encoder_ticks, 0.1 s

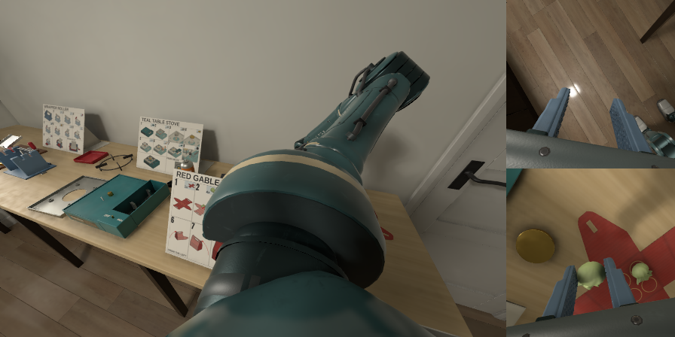R joints 50 130 -110 98 -75 43 2, -16 -657 101, -16 -6 -99, -66 -73 16, 33. L joints 27 53 -34 116 -127 81 -6, 461 250 119, 36 -17 -92, -71 -69 -15, 50. Torso joints 503. Base. Head -74 35. Camera 53 -84 588, 22 -78 -58, -96 -27 0
2617,3525,802,3162,1196,2541,2073,33,2360,2648,1663,3369,604,2965,1982,50,503,0,0,2048,1201,2451

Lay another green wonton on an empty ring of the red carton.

2629,3536,777,3167,1164,2551,1981,32,2359,2648,1663,3368,604,2964,1982,50,504,0,0,2048,1201,2451
